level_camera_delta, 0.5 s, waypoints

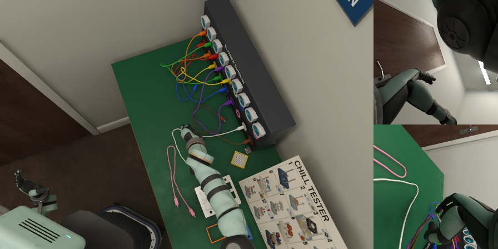R 29 981 294, 40 79 48, -76 -1 65, 14, tips 14 21 91, 14 59 91, 6 36 62. L -497 873 92, 66 -72 20, 72 55 -41, 81, tips 13 10 103, 18 -89 104, 3 -90 105. Base. Camera 1875, 0 95 31, 100 0 0

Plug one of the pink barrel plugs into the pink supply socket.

R498501503500500500501t500499500i500500500m499500499 L497501504500500500500t500500500i500500500m500500500 B493487515
